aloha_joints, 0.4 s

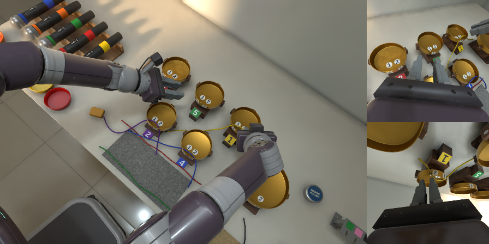R joints 7 80 -15 44 29 41 -68, 766 -205 117, 56 25 -79, -63 75 -21, 13. L joints -6 42 27 69 117 22 47, 694 44 128, 71 -42 -57, -51 -86 0, 30. Torso joints 665. Camera 401 -199 749, 34 22 -91, 71 -69 10
[-0.108, 0.727, 0.473, 1.197, 2.040, 0.389, 0.817, 0.32, 0.123, 1.401, -0.263, 0.762, 0.504, 0.720, -1.185, 0.13, 0.665]

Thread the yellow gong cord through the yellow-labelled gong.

[-0.108, 0.726, 0.474, 1.197, 2.041, 0.390, 0.816, 0.32, 0.108, 1.312, -0.229, 0.934, 0.422, 0.574, -1.343, 0.17, 0.665]
